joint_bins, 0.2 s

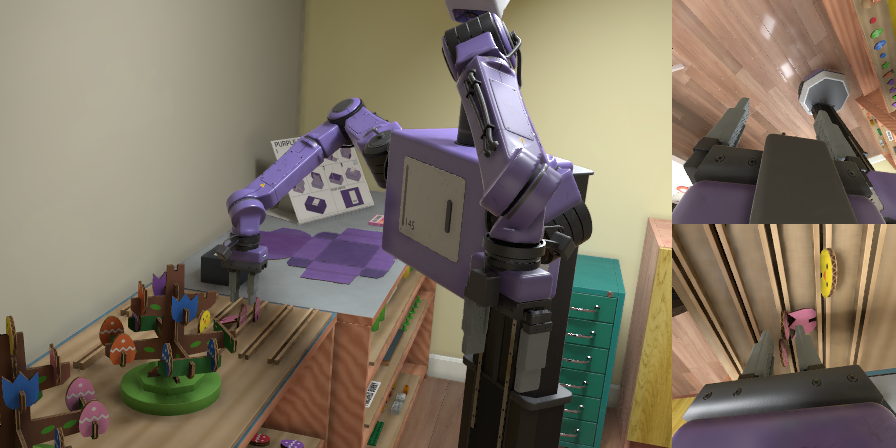R joints 58 107 88 121 62 67 -51, 296 -481 869, 0 0 -100, 75 -66 0, 32. L joints 155 -14 -57 118 52 -74 -48, 333 484 1149, 0 0 -100, 0 -100 0, 94. Torso joints 817. Base. Camera 922 1194 1560, -44 -86 -27, -90 44 6

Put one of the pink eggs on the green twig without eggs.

127 122 121 123 126 119 133 87 128 128 128 128 128 128 128 255 128 128 128 128
